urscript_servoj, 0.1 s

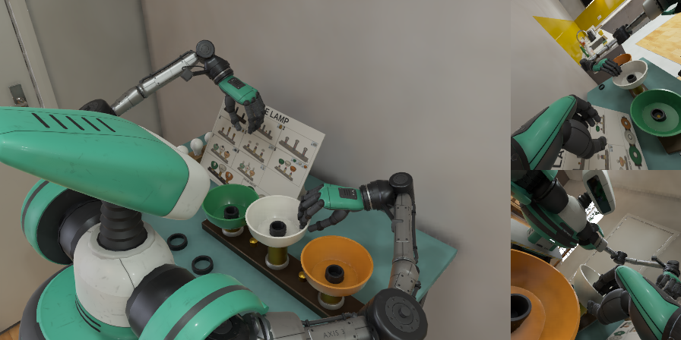R joints 82 32 -66 68 147 -103 -88, 454 -71 163, -38 46 -80, -58 56 59, 8, tips 16 36 123, 21 60 126, 5 57 125, -12 60 121, -27 68 109. L joints 109 55 -77 76 128 -86 -52, 539 228 273, 3 -15 -99, -17 97 -15, 27, tips 15 -25 125, 21 -68 125, 4 -67 125, -13 -68 122, -27 -71 109. Torso joints 224. Base. Camera -137 -504 823, 57 59 -57, 71 -70 -1
servoj([1.4376, 0.5656, -1.1542, 1.1900, 2.5590, -1.8010, -1.5429]) # right
rq_move(234) # right
set_thumb([0.016, 0.036, 0.123]) # right
set_index([0.021, 0.060, 0.126]) # right
set_middle([0.005, 0.057, 0.125]) # right
set_ring([-0.012, 0.060, 0.121]) # right
set_little([-0.027, 0.068, 0.109]) # right
servoj([1.9044, 0.9625, -1.3361, 1.3256, 2.2362, -1.4970, -0.9092]) # left
rq_move(183) # left
set_thumb([0.015, -0.025, 0.125]) # left
set_index([0.021, -0.068, 0.125]) # left
set_middle([0.004, -0.067, 0.125]) # left
set_ring([-0.013, -0.068, 0.122]) # left
set_little([-0.027, -0.071, 0.109]) # left
set_torso([0.224])
set_base([0.000, 0.000, 0.0000])

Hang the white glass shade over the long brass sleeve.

rq_move(181) # right
set_thumb([0.015, 0.025, 0.124]) # right
set_index([0.022, 0.069, 0.125]) # right
set_middle([0.004, 0.067, 0.125]) # right
set_ring([-0.012, 0.068, 0.121]) # right
set_little([-0.028, 0.075, 0.109]) # right
set_thumb([0.015, -0.025, 0.124]) # left
set_index([0.021, -0.069, 0.125]) # left
set_ring([-0.013, -0.069, 0.122]) # left
set_little([-0.027, -0.070, 0.109]) # left
set_base([0.000, 0.000, 0.0001])
